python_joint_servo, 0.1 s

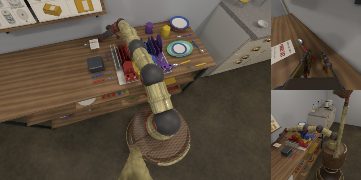R joints 8 71 20 20 61 54 -88, 997 68 45, 48 65 -59, 77 -64 -7, 28. Torso joints 129. Base. Camera 35 164 837, 36 -18 -92, -44 -90 0
arm.servo_j([0.134, 1.237, 0.352, 0.357, 1.057, 0.946, -1.531])
arm.gripper.move(0.028)
torso.move(0.129)
base.move(0.000, 0.000, 0.000)

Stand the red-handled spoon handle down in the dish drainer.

arm.servo_j([0.135, 1.260, 0.343, 0.344, 1.061, 0.943, -1.536])
